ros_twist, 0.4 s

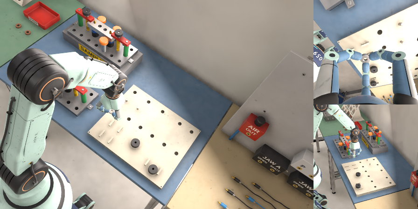R 372 -35 101, -1 0 -100, 60 -80 0, 19, tips 0 -19 132, 15 8 132, -14 8 132. Base. Camera -61 -377 1149, 48 18 -86, 57 -81 16

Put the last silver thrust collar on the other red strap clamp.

twist: {linear: {x: 0.003, y: 0.226, z: 0.050}, angular: {x: 0.01, y: 0.00, z: -0.11}}
gripper: {position: 0.004}
thumb: {thumb_x: 0.000, thumb_y: 0.000, thumb_z: 0.000}
index: {index_x: 0.000, index_y: 0.000, index_z: 0.000}
middle: {middle_x: 0.001, middle_y: -0.002, middle_z: 0.000}
cmd_vel: {linear: {x: 0.000, y: 0.000}, angular: {z: 0.000}}
